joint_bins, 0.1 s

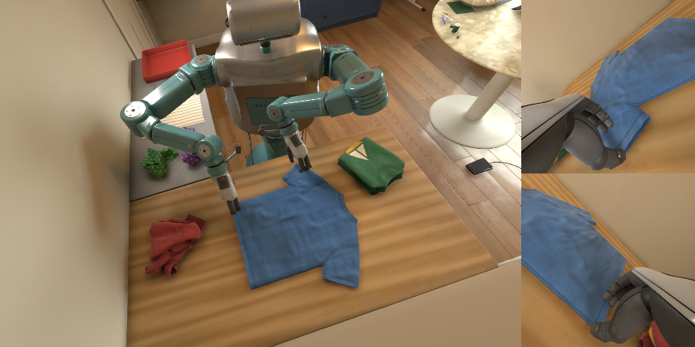R joints 107 45 -96 117 55 -64 62, 561 -130 37, 0 0 -100, 95 32 -1, 40, tips 15 19 125, 21 74 125, 4 74 125. L joints 126 11 -113 134 78 -98 159, 408 95 37, 0 0 -100, -78 -62 0, 39, tips 15 -20 124, 21 -74 125, 4 -74 125. Torso joints 149. Base. Camera 953 70 818, -54 -12 -83, -4 99 -12

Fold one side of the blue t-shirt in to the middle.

126 128 127 128 125 129 129 105 128 128 128 128 128 128 128 128 128 128 126 124 127 126 131 130 106 128 128 128 128 128 128 128 128 128 128 128 128 128
